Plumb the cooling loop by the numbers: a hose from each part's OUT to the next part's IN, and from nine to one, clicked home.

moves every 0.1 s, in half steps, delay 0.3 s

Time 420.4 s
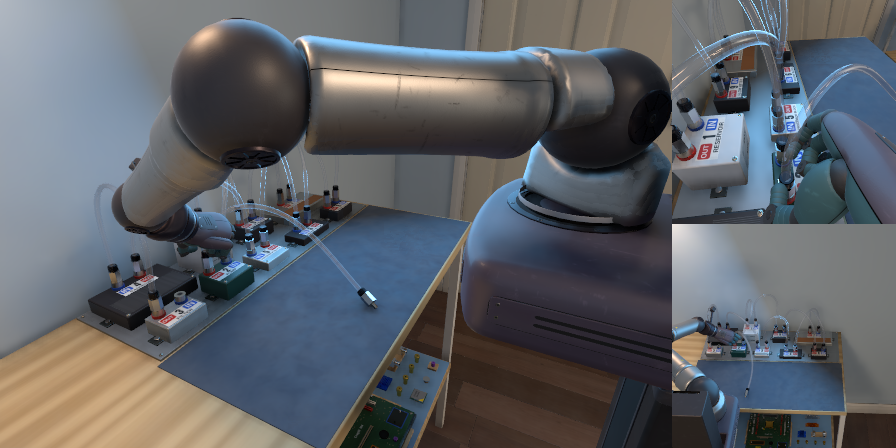C524 R435590424464581547580500561017t517524607i517570608m506544574r490540565l478539556e486509324

R526480472
R547464453493498496500
R567458442483496491500
R586470446472492485500l501500500
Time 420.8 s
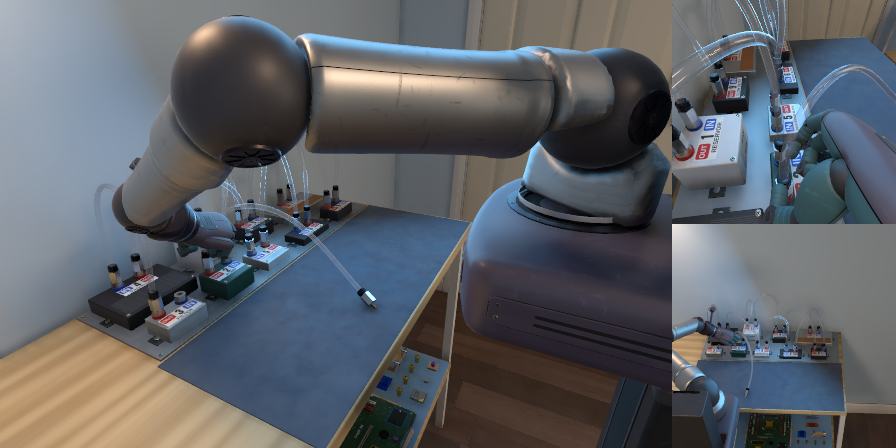C524 R435590423465581547580500561016t517525606i517569608m506543574r490540566l478539559e486508323

R600492458465488481500
R606510469461486479500
R603516475461484476500
R601514476461482473500
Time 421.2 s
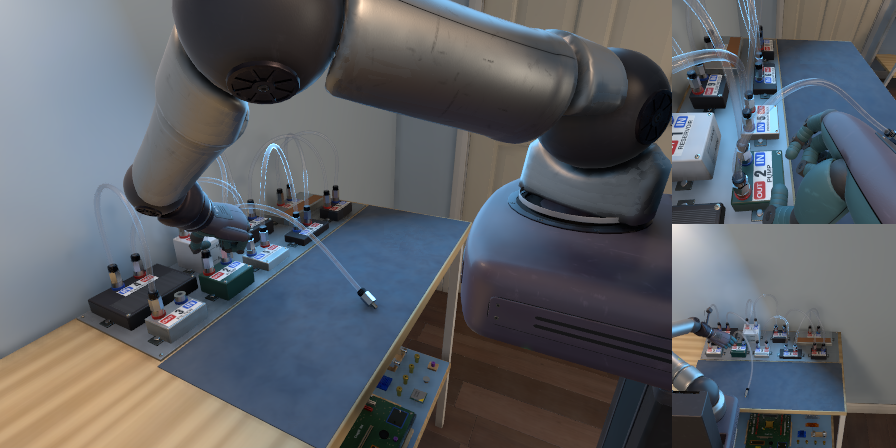C524 R447584413468587537578502563016t517525606i517569608m506543574r490540566l479539559e491496317

R598510476463482472500
R600504477463482472500
R598502479464484471500
R600502480465482469500
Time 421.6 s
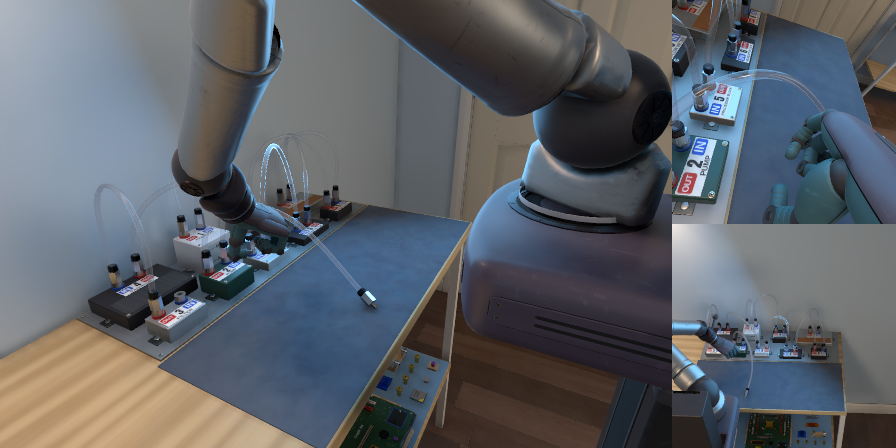C524 R465587408479597513572506569016t517525606i517569608m506543574r490540566l479539559e495480323

R601504482467482468500
R604506482468482467500
R607508482470482465500e500478547
R607516482473484465500
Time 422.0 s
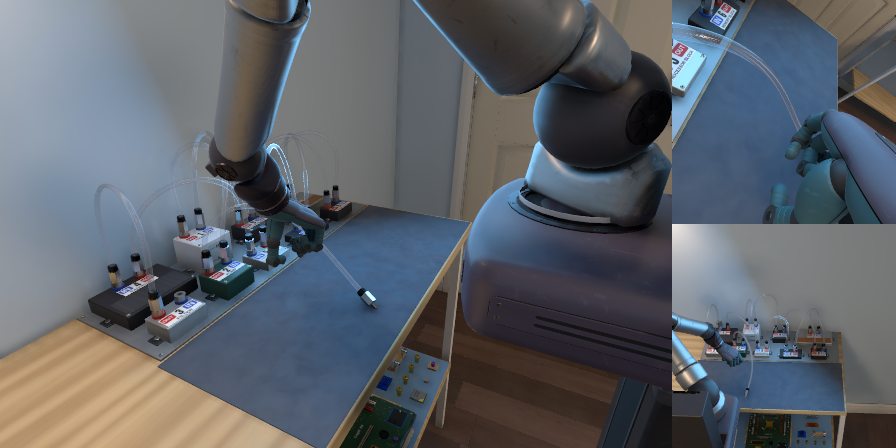C524 R482588403496600491566509575016t517525606i517569608m506543574r490540566l479539559e498470332

R600522483477486470500
R570520489484490480500
R537510495
hold
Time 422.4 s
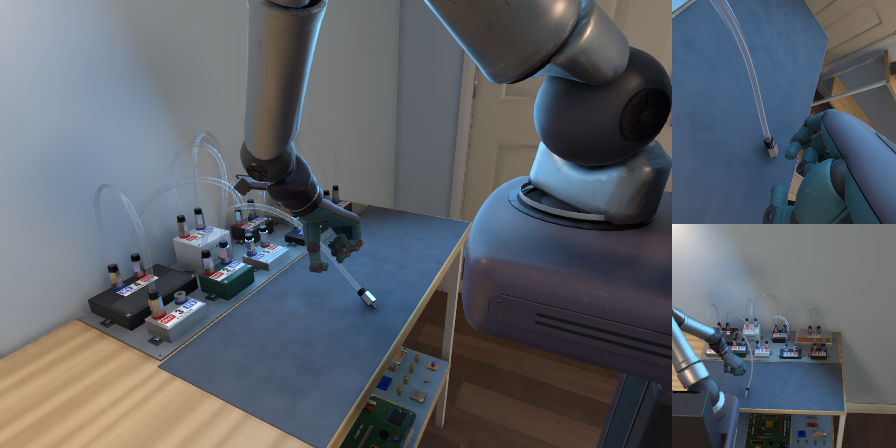C524 R500590399517595475560510580016t517525606i517569608m506543574r490540566l479539559e498465340

hold
hold
R512512513510508493500
R522524523520516486500
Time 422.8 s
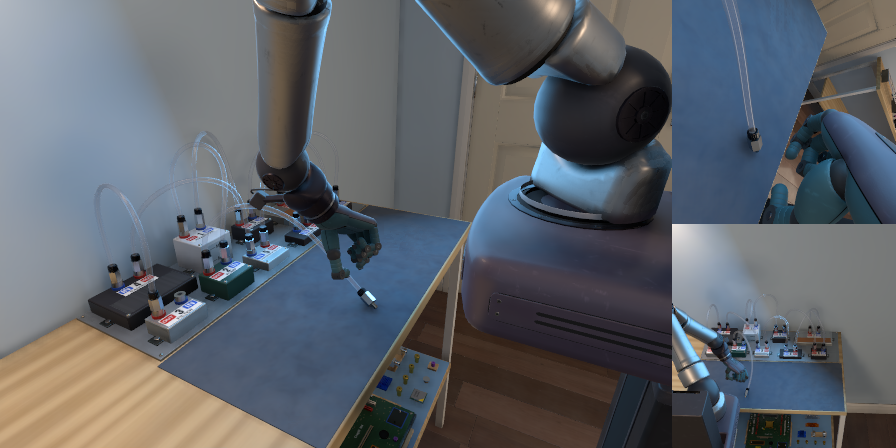C524 R507592398524592470558511581016t517525606i517569608m506543574r490540566l479539559e497466343

R529536528526522481500
R526540528527522482500
R525546523527522482500
R522550520527522482500
R518558516520516486500
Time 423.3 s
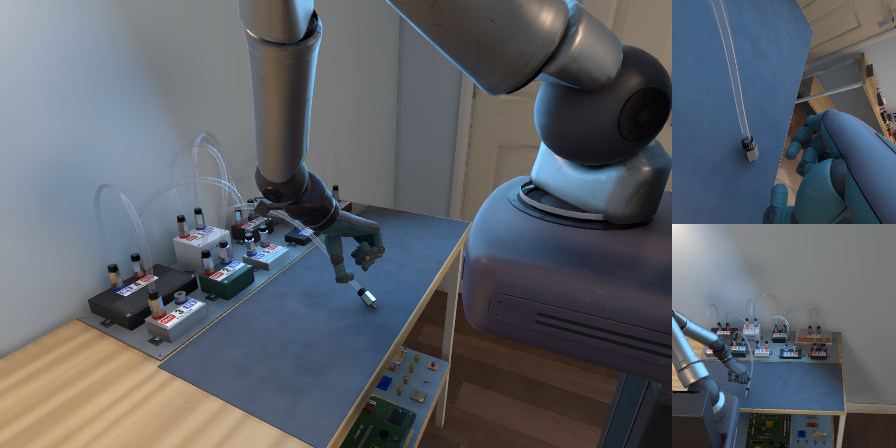C524 R510595401528593477564500577016t517525606i517569608m506543574r490540566l479539559e493474340

R514560515
R511554512
R508544506
R506526503
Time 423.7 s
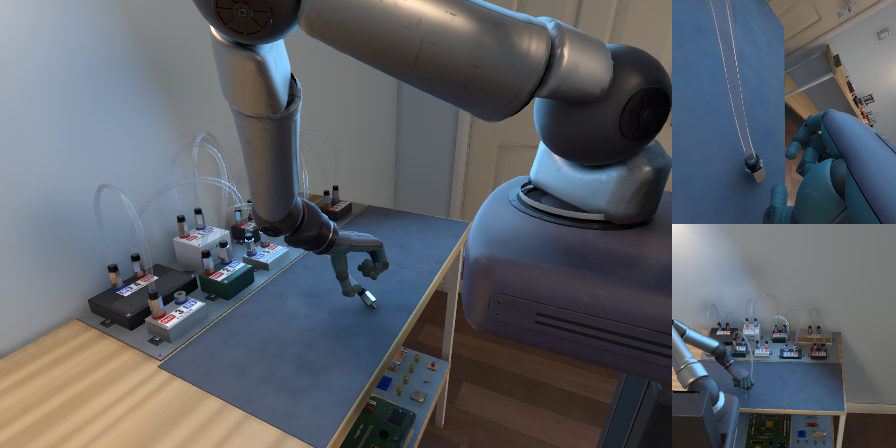C524 R514604405535593487572482567016t517525606i517569608m506543574r490540566l479539559e486490338

R503512500
hold
hold
hold
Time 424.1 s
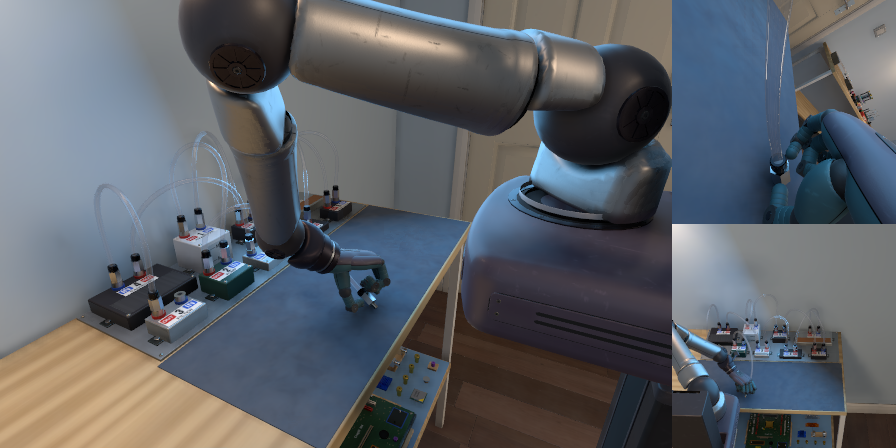C524 R515612407536592488572480566016t517525606i517569608m506543574r490540566l479539559e483498339

R503502500499502499500t500505500i500495500
R503506500497502497500
R503506500497502497500i501495500
Ri501495500
Rt500501500i500495500
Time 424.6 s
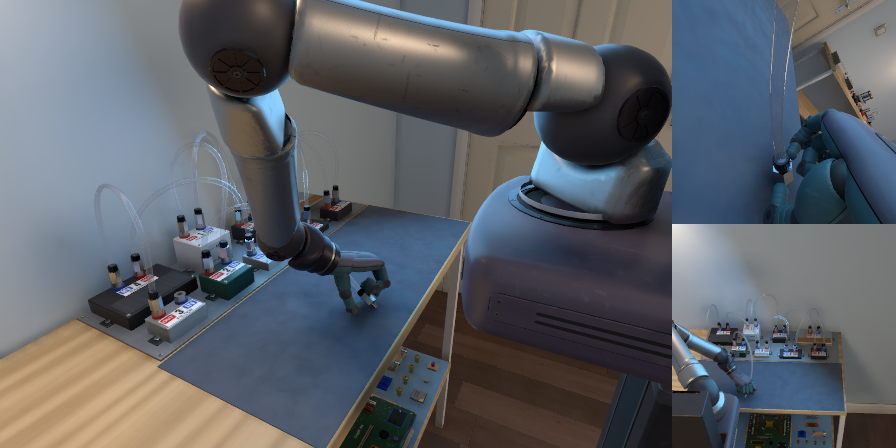C524 R515612406537592488573480566013t517527606i517566608m506543574r490540566l479539559e483498340

Rt500502500i500495500
Rt500499500i500499500
Rt501509496i502491495m500500499r500501498l500500499
Rt503519490i504482488m500500497r500500497l500500497
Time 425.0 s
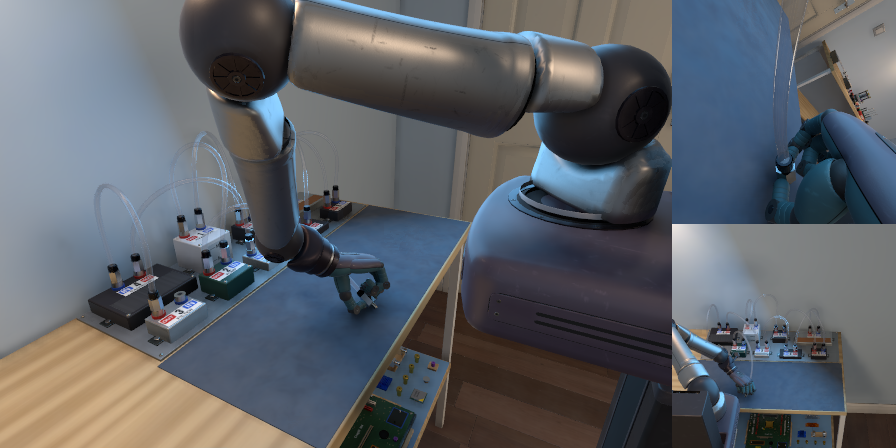C524 R515613406538592487573480566007t517530606i518561608m506543574r490540566l479539559e483499341

R501498501t503525485i505477483
R501490501m500500497r500500497l501500497
R501478501t504526484i506475482m500500497r500500497
R503462500m500500497r500500497l501501498
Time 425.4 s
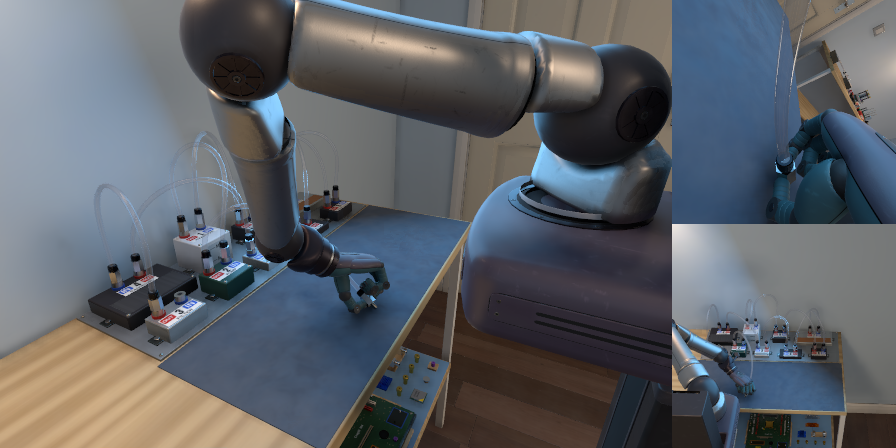C524 R515613406538592487573480566006t517531606i518560608m506543572r490540564l479539557e483499341

R503454500i506474481m500500497r500500497l500500498
R503464500
Rt503525483i506474480m500500497r500501497l500500498
R501494501
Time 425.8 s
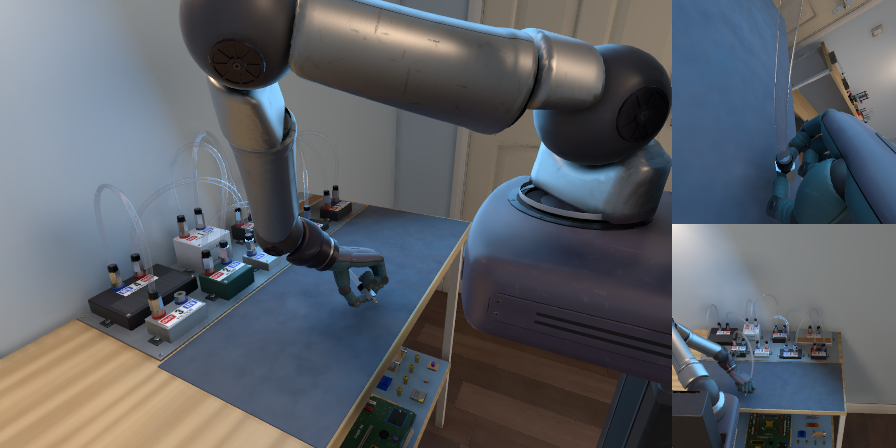C524 R515609406538592487573480566005t518532607i518561609m506543568r490540561l479540555e483497340

Rm500500497l500501498
Rm500501498r499501498
R501494501501498501500
R493472504508492509500
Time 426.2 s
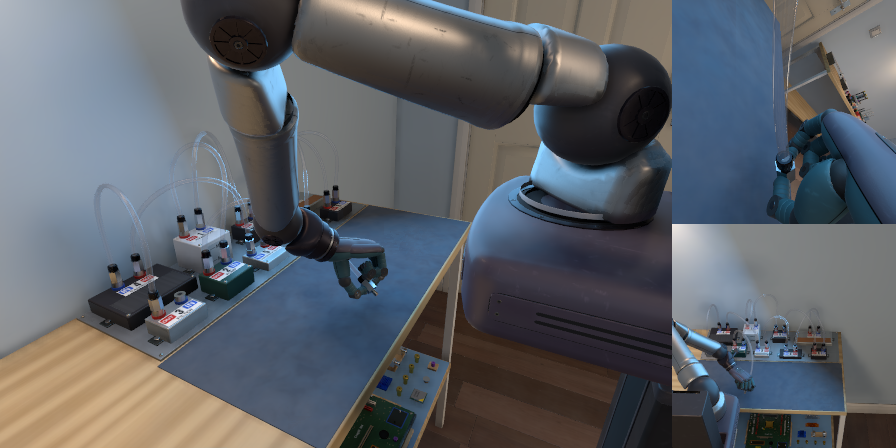C524 R515606406538592487573480565005t517533607i518561609m506543565r491541558l479540552e485493339

R483448505518484519500m500501499r500502499l500501499
R470436509523478528500
R461438512525474532500
R454446516525472532500
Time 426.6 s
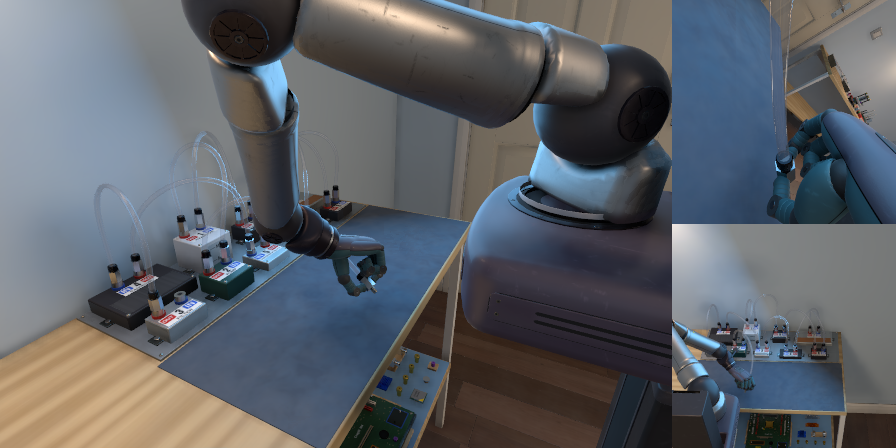C524 R514603407536593490572480567005t517533607i518561609m506544563r490541556l479541551e485492338

R451452518525470532500
R451456518522468532500
R449460518520468533500
R449464518517466533500
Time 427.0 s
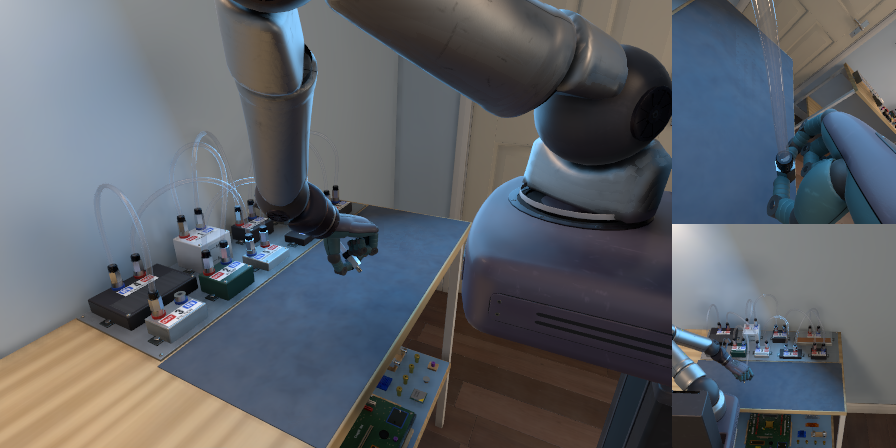C524 R506593410518598508564482575005t517533607i518561609m506545563r490543556l478542551e492483326

R447466517516466532500
R447468517513466532500
R446468518512466533500
R444470520509464533500
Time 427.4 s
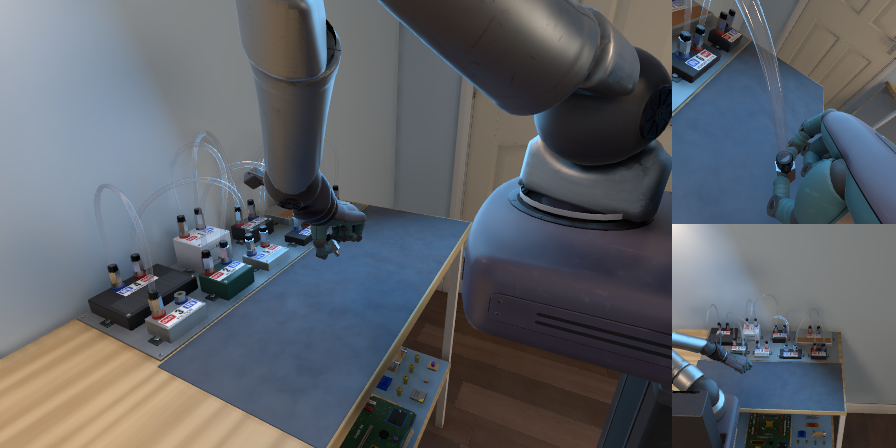C524 R496587413497598520552484584005t517533607i518561609m506545563r490543556l478542551e497480316

R443472518508464534500
R442474517503464535500
R439476517500464535500
R436478517499466537500e482484550
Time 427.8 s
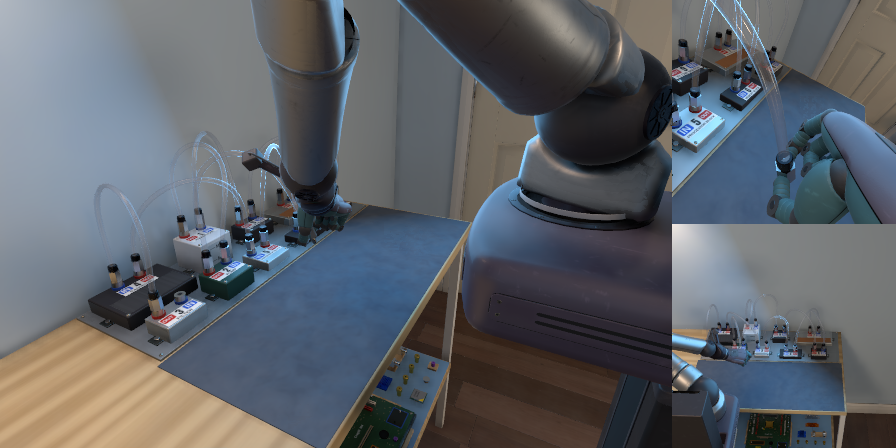C524 R486581416474594523536487592005t517533607i518561609m506545563r490543556l478542551e500480312

R432480515496466537500e479488556
R428484511495468538500e477492563
R422488505493468537500e475494567
R411496493493474531500e480502546
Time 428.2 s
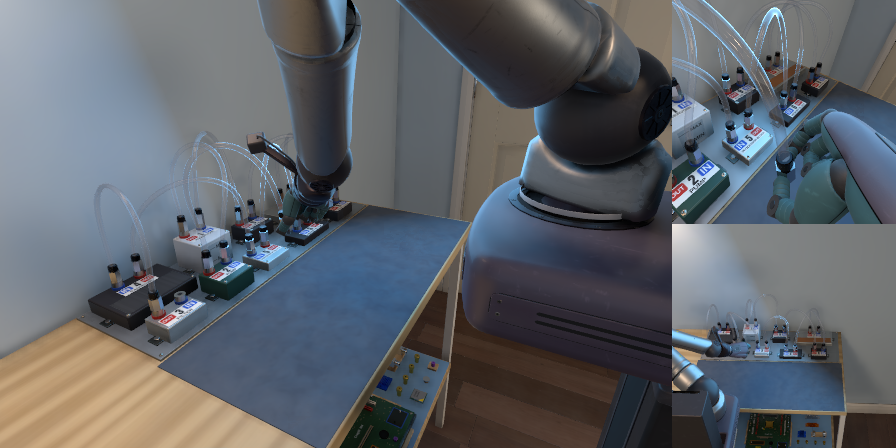C524 R474577419451586516519492598005t517533607i518561609m506545563r490543556l478542551e498477318

R402502477494482522500e487514515
R398520450495490513500e494532470
R403536429e499550438
R413558420e498574422
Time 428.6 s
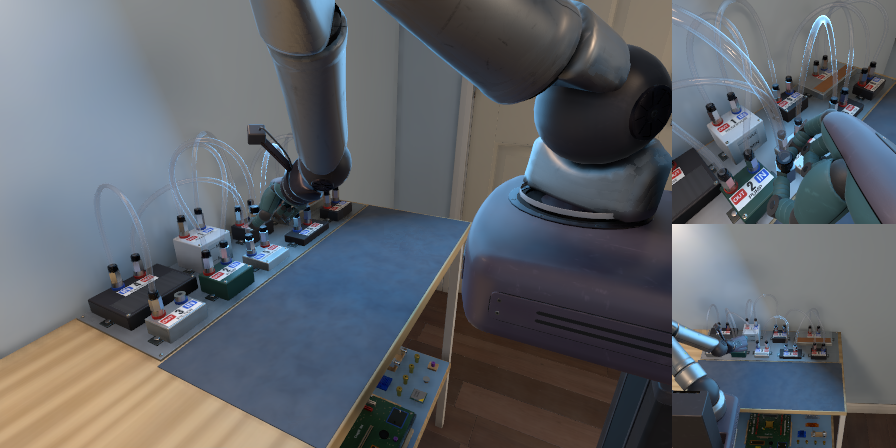C524 R459576419434575503502498600005t517533607i518561609m506545563r490543556l478542551e494476328

R427572426e496590426
R446576449e493590443
R463568469
R481544488
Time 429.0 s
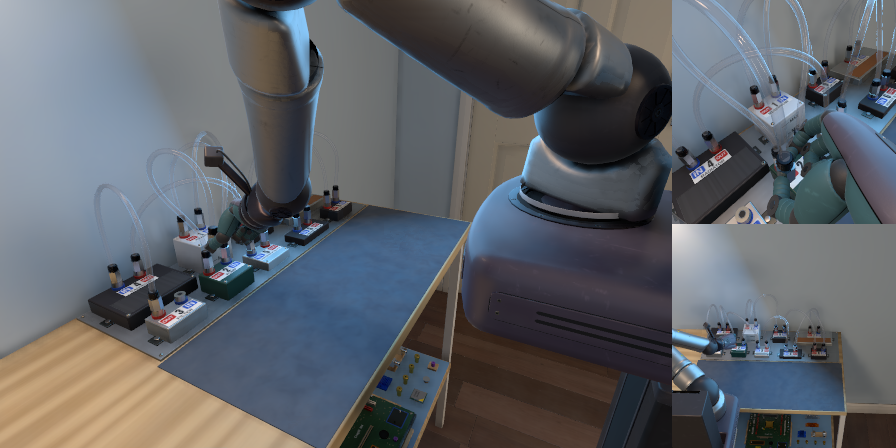C524 R442582407431572500499500600005t517533607i518561609m506545563r490543556l478542551e494483321

hold
R500504500
hold
hold
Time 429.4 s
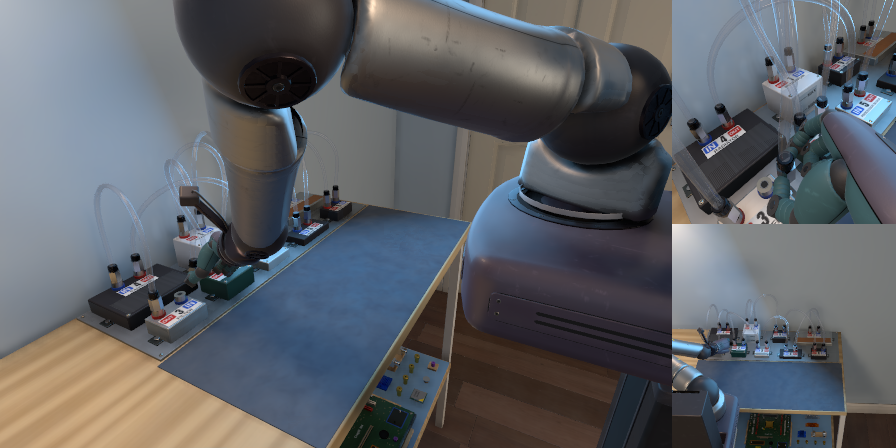C524 R435593402431572500499500600005t518533607i518561609m506545563r490543556l478542551e492497313

R487502501502500496500
R473506501503500492500
R463508499505500487500t503524484i506473479
R463510499506500486500
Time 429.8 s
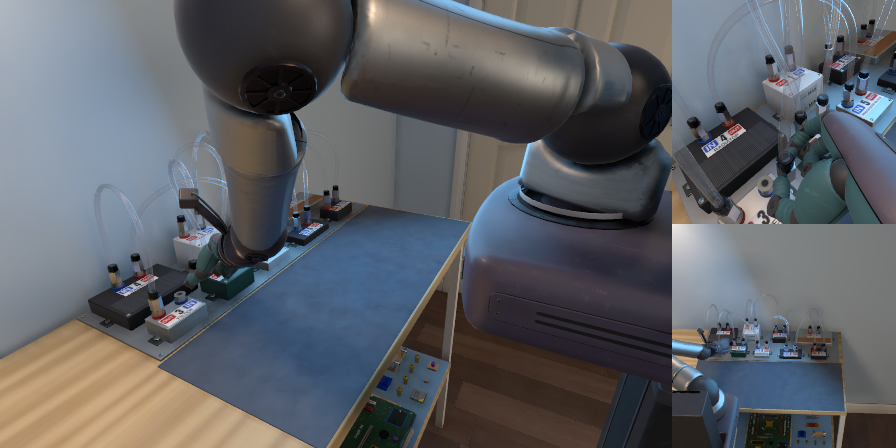C524 R435593402431572500499500600005t518533607i518561609m506545563r490543556l478542551e492498313

R473510498503500489500
R483510500
hold
hold
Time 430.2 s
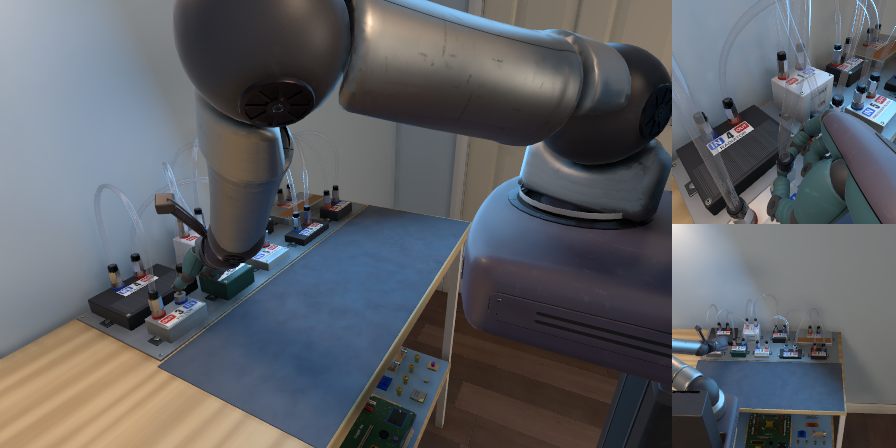C524 R429595402436577502499497600005t517533607i518561609m506545563r490543556l478542551e492499313

hold
hold
hold
R503502500
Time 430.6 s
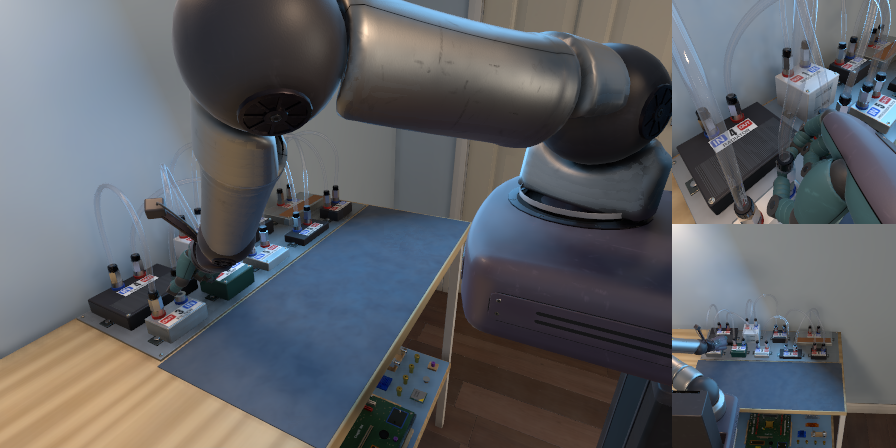C524 R427597401437578502499497600005t517533607i518561609m506545563r490543556l478542551e491501313

R503506500
R503510500
R501514501
hold
R501506501
hold
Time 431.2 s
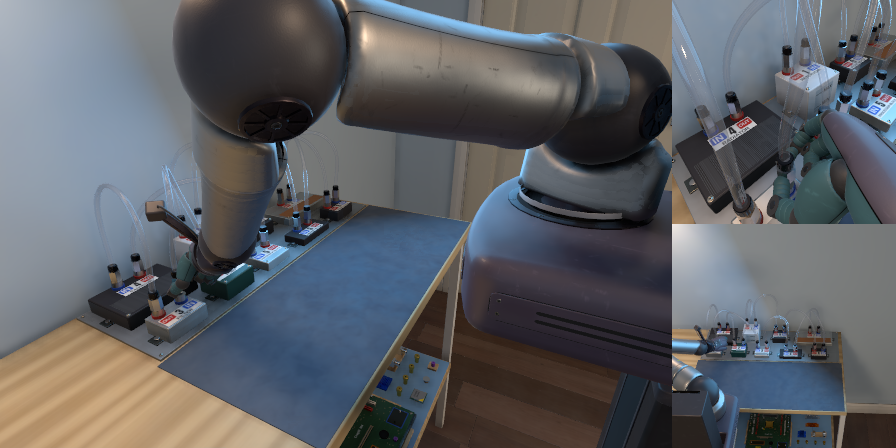C524 R427598401437578502499497600005t517533607i518561609m506545563r490543556l478542551e491502313

hold
hold
R503506500
R501512499
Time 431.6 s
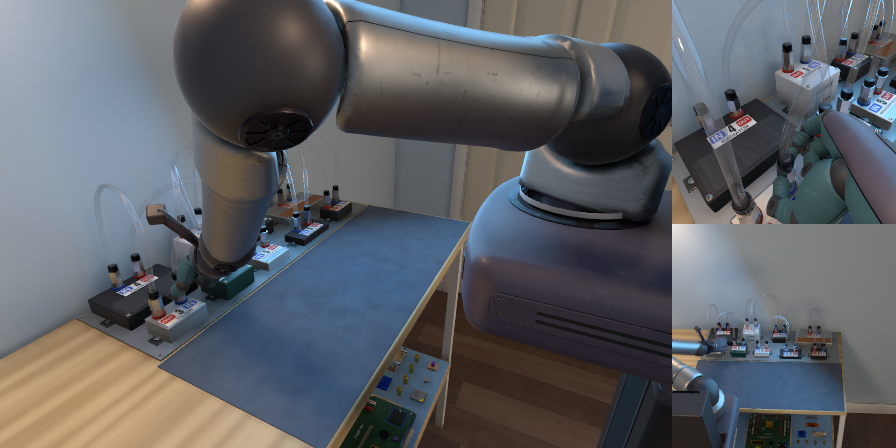C524 R427599401437578502499497600005t518533607i518561609m506545563r490543556l478542551e491503313

R500516500
R500518500
R500518500
hold
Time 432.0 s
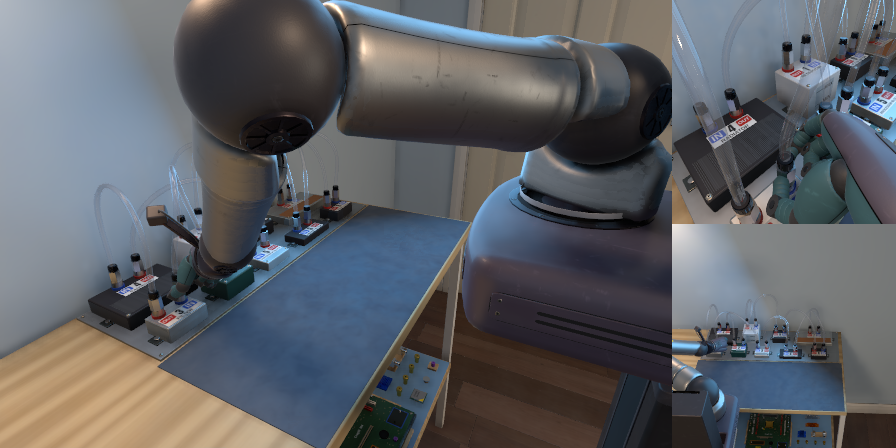C524 R427599401437578502499497600005t518533607i518561609m506545563r490543556l478542551e491504313

hold
R501510499
hold
hold
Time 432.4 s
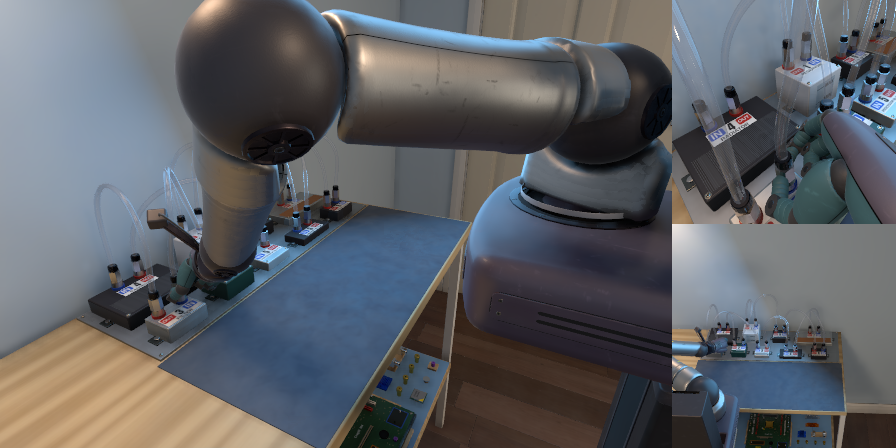C524 R427601401437578502500497600006t519532606i518561608m506545563r490543556l478542551e491505313

R501504499t500519490i504479486
R503498500t500507497i501492496
Rt500499500i500501500
R503494500t500497500i499503500
R503480500499502499500t500494500i499505500
R501462501497504494500t499494501i499506500m500499505r500498504l500499504
R500450503496506493500t499497500m500498507l500499503
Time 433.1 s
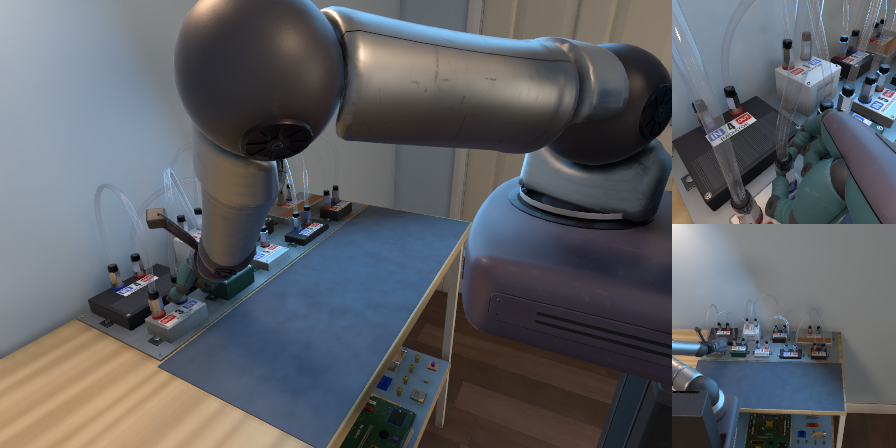C524 R427600401438578502499497600006t519532606i518561608m506545563r490543556l478542551e491505313

R500448503495506491500i500502500m500498507r500498507l501498506
R501464501m500500506l500500503
R501480501m500500505r500500504l500500503
Rr500500502l500500502
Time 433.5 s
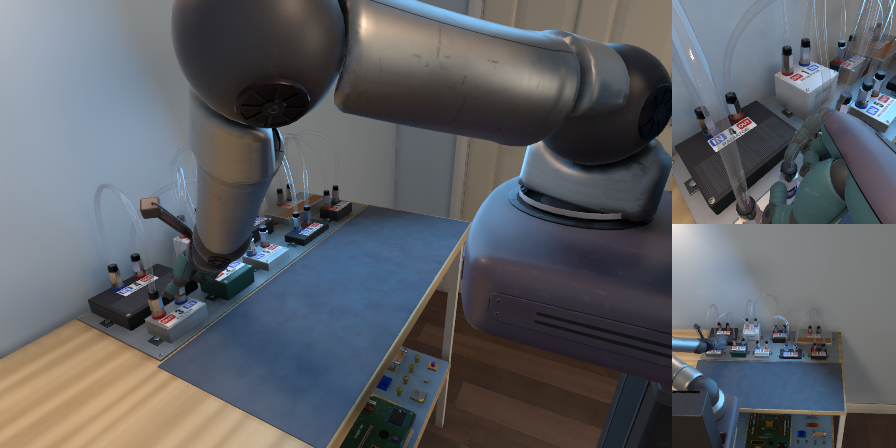C524 R427596401439580502501498600015t518526607i517567608m506544567r490541559l478541553e491498315

Rr500500502
Ri500499499r500500502
R503498500t500505500i501494500l501499502
R507498499
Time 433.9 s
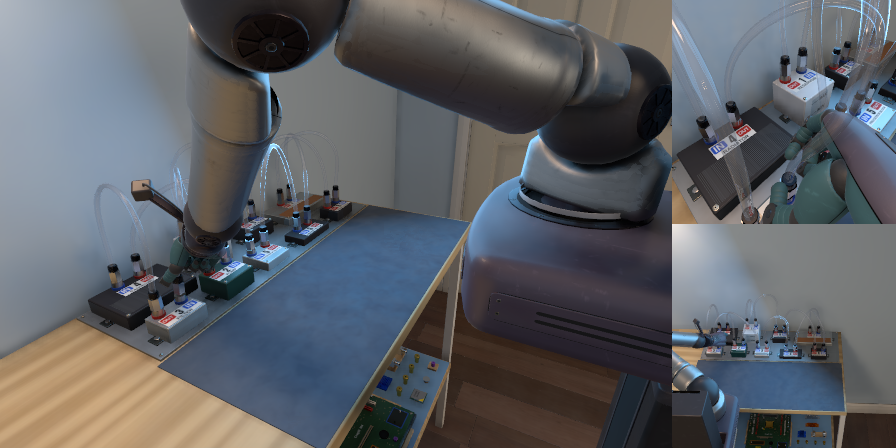C524 R427591402442581502503500600014t518526606i517568608m506543574r490541564l478540558e492492317

R511498500499502501500
Rt500502500i500494500
Ri500494500
Rt500502500i501494500
R503500500t500503500i501494500
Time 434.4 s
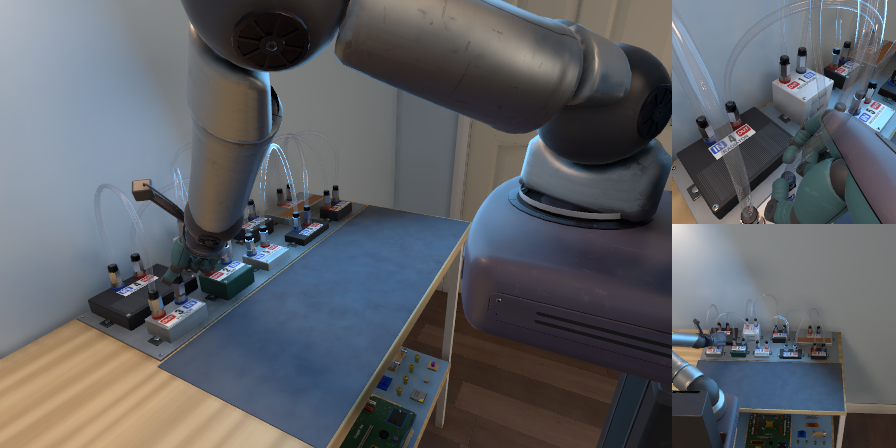C524 R427591402442581502503500600007t518531607i518562608m506543574r490541566l479539560e492492316

R500500500t500504500i501494499
R497504500t500504500i501494499
R494510500t500505497i501493496
R497516500t501516491i503484489m500500498r500500498l500500498
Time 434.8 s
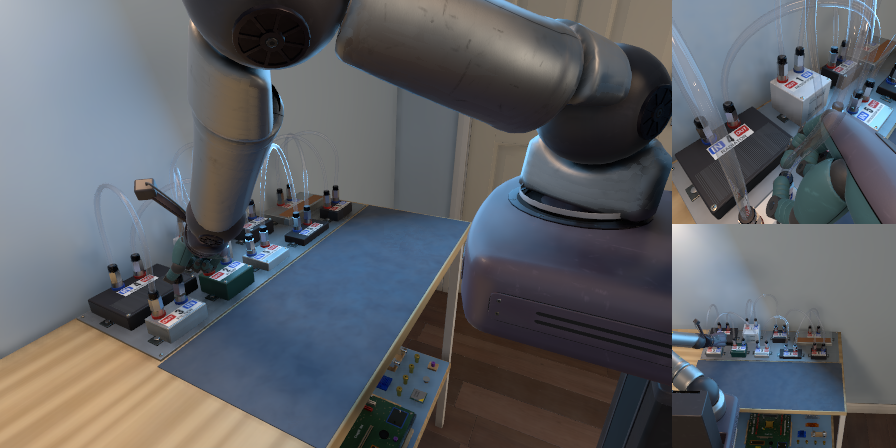C524 R428591402441581502504500600002t518533607i519556609m506543574r490541566l479539560e492492317

R497520500t503525484i505477481m500500497r500500497
R500522500t503526483i506475480m500500497l501500497
R500526497i506476482m500500497r500500497l501501497
R500528497t502525486m500500497r500500497
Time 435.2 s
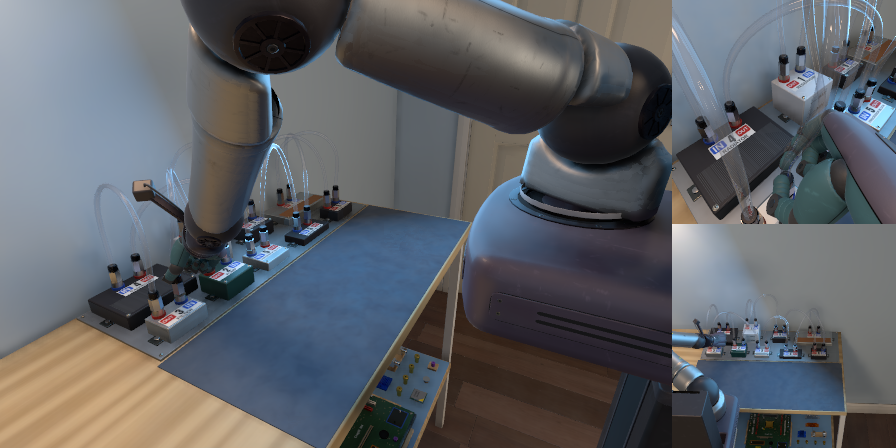C524 R427592402441581502504500600000t518534606i519555608m506543574r490541566l479539559e492493317

R500532494i505476484m500500497r500500497l500500498
R500534494m500500497r500500497l500500498
R499534493t502523488m500500497l500500498
Rm500500497r500501497l500501498
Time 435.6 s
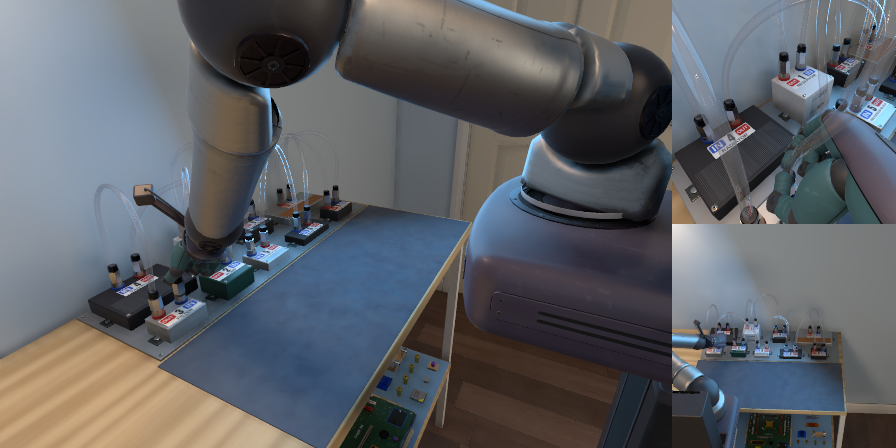C524 R427593402441581503504500600000t519536603i519555605m506543570r490541562l479540556e491495316

Rm500500497l500501498
Rm500501498
Rm500501498r499501498l500501499
Rl500501499
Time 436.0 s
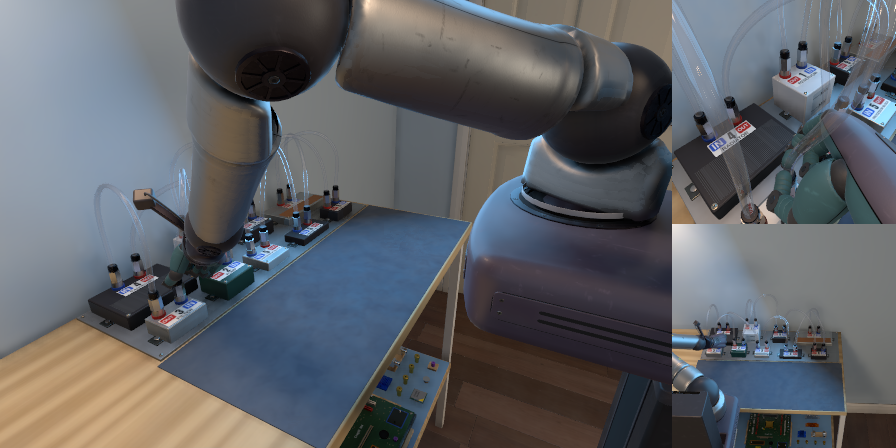C524 R426595402441580503504499600000t519536602i519556605m506543565r490541558l479540553e491496316

R502518496m500501499
R504512496r500501499
R504504496
R504498499
R504492499t502523487
R504488499i505475483
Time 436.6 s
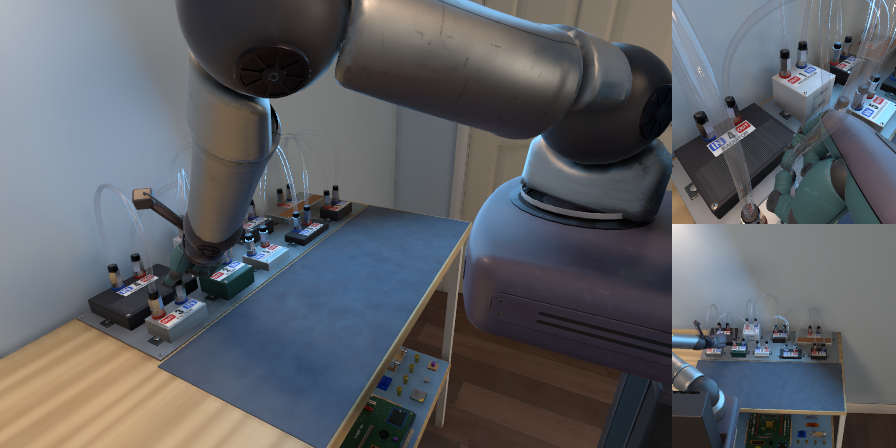C524 R427594402441581503504500600000t519536603i519556605m506545563r490542556l478542551e491496316

R504490499t502524485
Ri506474481
R501494499
Rt503523485i506475482
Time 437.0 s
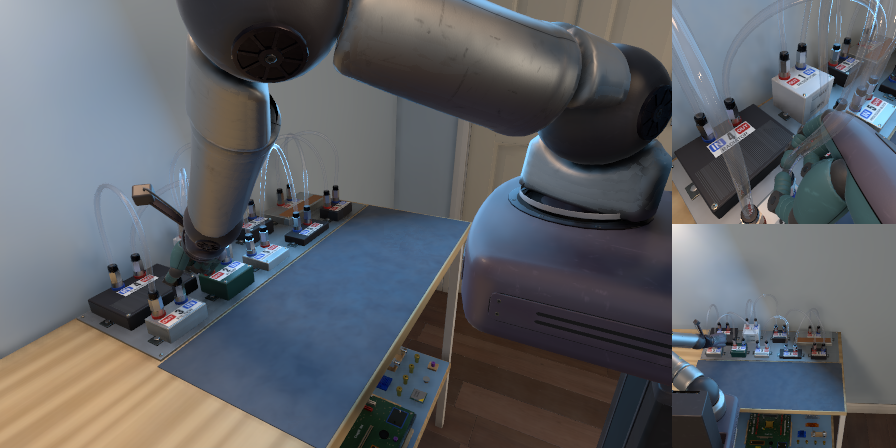C524 R427593402442581502504500600000t519536605i519556608m506545563r490543556l478542551e492494317

Rt503523484i506475481
Rt503524483i506474480
Rt502517490i504482487m500499502r500499502l500499501
Rt500503498i501498496m500498507r500498506l501499503
Rt499491501i499511499m500499507r500497507l501498507
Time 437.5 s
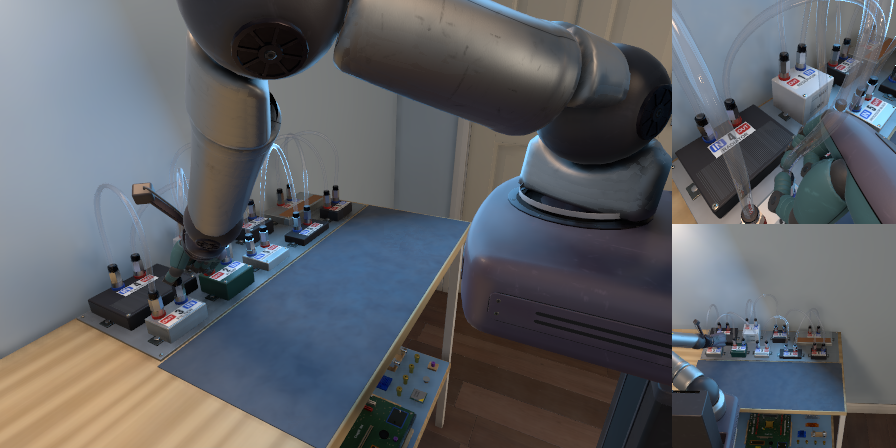C524 R427593401441581502504500600000t518536606i519556608m506545563r490543556l478542551e492493316

Rt499488502i498513499m500500506r500499507l500499505
Rt499488503i498512500m500500506
Rt499495500i499505500r500501503l500500502
Rt500500499r500500502l501499502
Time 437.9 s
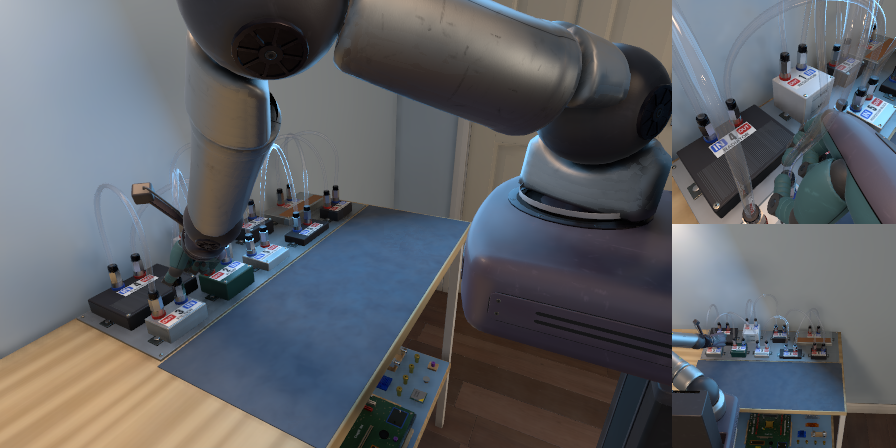C524 R427592401441581502504500600006t518532606i518562607m506543569r490540562l479540556e492493316

Ri500499500l501500502
Rl500500501
hold
Ri500499500
R506496500
R520488501
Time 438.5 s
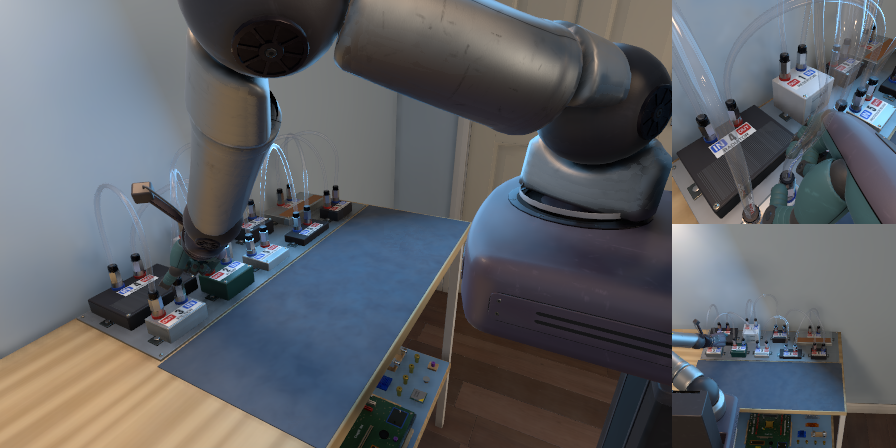C524 R427592401441581502504500600016t517525607i517569607m506543574r490540566l478539559e492493316

R540482498
R564490489500498500500
R584504478499496501500e519490471
R600508472497492503500
R610498468496488504500
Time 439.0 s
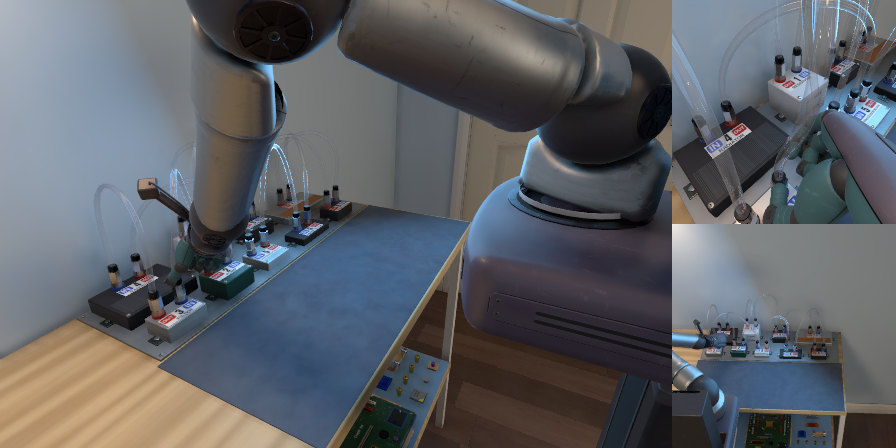C524 R430591401441581502504500600016t517525606i517568607m506543574r490540566l478539559e493491316

R613478471496490504500
R613460471496492504500
R608446472499498501500
R603438472501504499500e563440459
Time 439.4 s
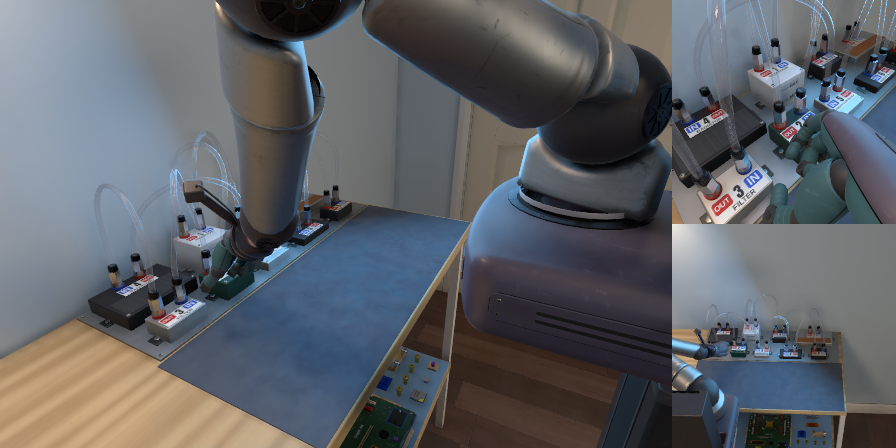C524 R447591396440580498499502600016t517525606i517568607m506543574r490540566l478539559e496488312

R594436474504510496500e576446447
R583440477504512496500e579452444
R556458486503510497500
hold
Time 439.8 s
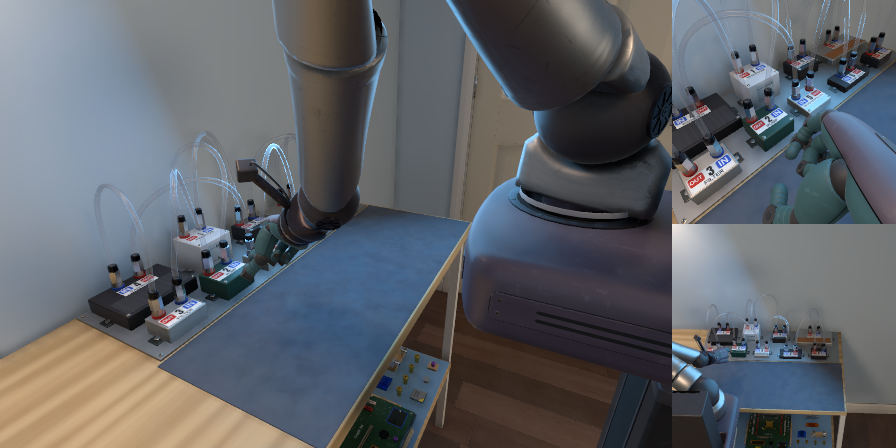C524 R465582391440580497498502600016t517525606i517568607m506543574r490540566l478539559e504477309

R508494500
hold
hold
hold
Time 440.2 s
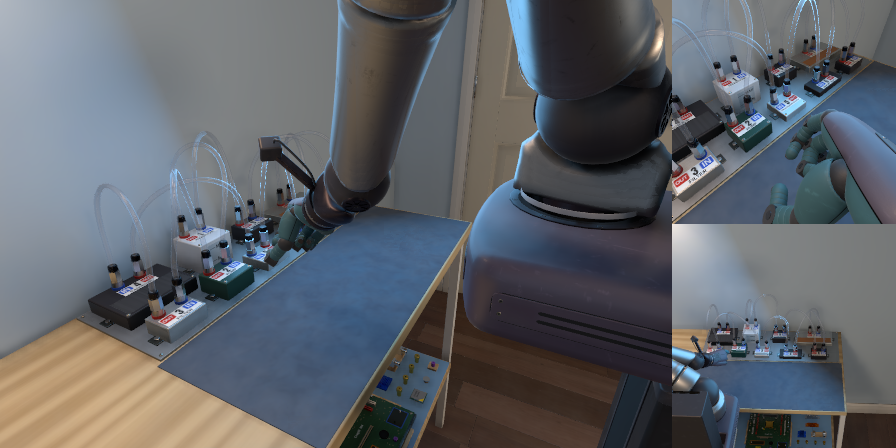C524 R474575389441581502503500600016t517525606i517568607m506543574r490540566l478539559e514471302

hold
hold
hold
hold
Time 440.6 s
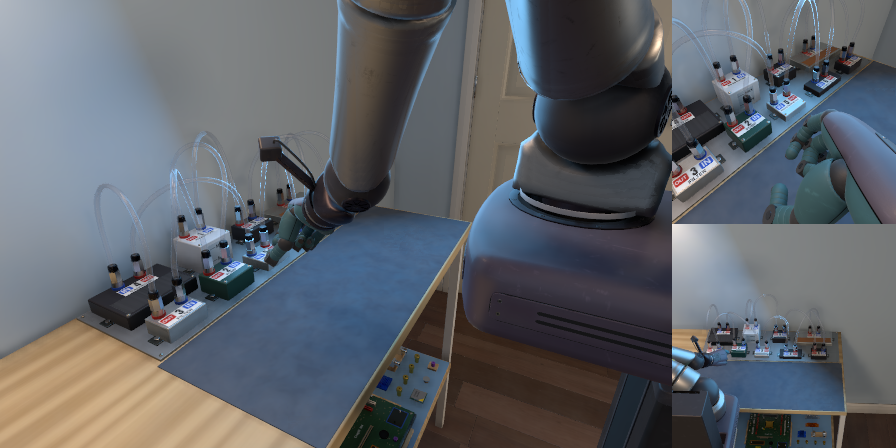C524 R474575389441581502503500600016t517525606i517568607m506543574r490540566l478539559e514471301

hold
hold
hold
hold
